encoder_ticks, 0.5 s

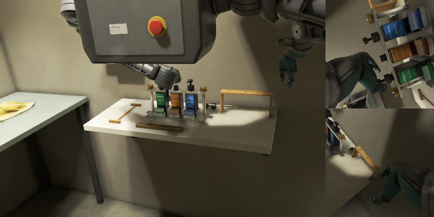R joints -47 66 27 135 55 -51 14, 375 -339 203, -1 0 -100, 93 36 -1, 37, tips 15 11 124, 15 83 125, 7 44 74, -10 40 65. L joints 62 32 -117 120 -18 -113 42, 424 170 168, 51 80 -33, -85 53 -1, 25, tips 15 -19 124, 15 -75 125, 6 -44 74, -10 -40 66. Torso joints 622. Base. Camera -698 -346 545, 83 40 -38, 39 -91 -10
1518,2798,2353,3589,2674,1469,2202,37,15,11,124,15,83,125,7,44,74,-10,40,65,2748,2410,716,3413,1844,765,2522,25,15,-19,124,15,-75,125,6,-44,74,-10,-40,66,622,0,0,2048

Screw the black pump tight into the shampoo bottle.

1520,2798,2343,3585,2667,1475,2204,37,15,11,124,15,83,125,7,44,74,-10,40,65,2749,2407,711,3408,1845,766,2529,24,14,-19,124,15,-74,125,6,-43,73,-10,-40,66,660,0,0,2048
